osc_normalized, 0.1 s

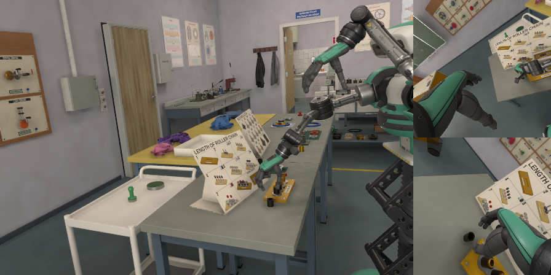R 572 102 84, 0 -1 -100, 99 14 0, 44, tips 15 17 125, 24 76 126, 7 76 126, -10 41 65, -22 40 59. L 387 280 487, 0 0 -100, -100 0 0, 96, tips 15 12 123, 21 -106 124, 4 -106 125, -13 -107 122, -28 -104 102. Base. Camera 582 1341 584, 18 -96 -22, -98 -17 -9

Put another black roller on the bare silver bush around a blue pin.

[0.000, 0.005, -0.040, 0.004, 0.002, 0.005, 0.10, 0.000, 0.000, 0.000, 0.000, 0.000, 0.000, 0.000, 0.000, 0.000, 0.000, 0.000, 0.000, 0.000, 0.000, 0.000, 0.000, 0.000, 0.000, 0.000, 0.000, 0.000, -1.00, 0.000, 0.000, 0.000, 0.000, 0.000, 0.000, 0.000, 0.000, 0.000, 0.000, 0.000, 0.000, 0.000, 0.000, 0.000, 0.000, 0.000, 0.000]
